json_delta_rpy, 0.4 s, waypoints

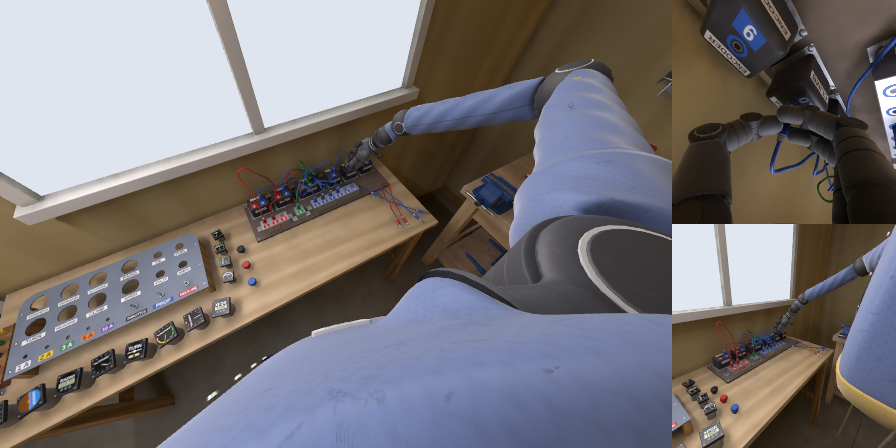R 897 -446 104, 52 33 -79, -77 59 -26, 0, tips 0 -13 159, 15 1 159, -15 15 162. Base. Head -24 57. Camera 122 -38 870, 50 -22 -84, -40 -92 0

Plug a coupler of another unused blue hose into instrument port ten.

{"arm": {"position": {"x": -0.5, "y": -0.1, "z": -7.2}, "rotation": {"roll": -0.1, "pitch": 0.0, "yaw": 0.0}, "thumb": {"thumb_x": 0.0, "thumb_y": 12.3, "thumb_z": -8.1}, "index": {"index_x": 0.0, "index_y": -6.3, "index_z": -4.0}, "middle": {"middle_x": 0.0, "middle_y": -13.9, "middle_z": -7.0}}, "head": {"pan": 0.1, "tilt": 0.0}}
